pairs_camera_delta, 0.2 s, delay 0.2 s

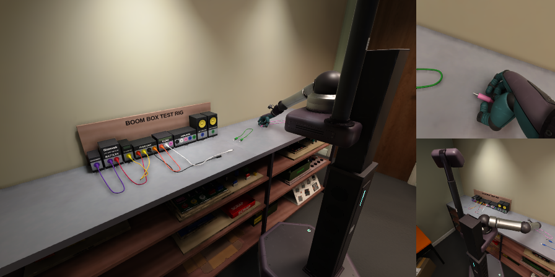R 439 -93 1555, -27 94 20, -49 -32 81, 10, tips 17 29 106, 18 65 108, 6 43 74, -10 40 66, -21 39 60. Base. Camera 515, -3 -92 -38

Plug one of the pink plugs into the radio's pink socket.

position x=+0 y=+3 z=+1 rotation rx=-0.1 ry=+0.0 rz=-0.1 grip=-6 thumb thumb_x=+0 thumb_y=+4 thumb_z=+0 index index_x=+1 index_y=-6 index_z=+0 middle middle_x=+0 middle_y=+0 middle_z=+0 ring ring_x=+0 ring_y=+0 ring_z=-1 little little_x=+0 little_y=+0 little_z=+0 | base forward=+0 left=+0 turn_left=+0.0
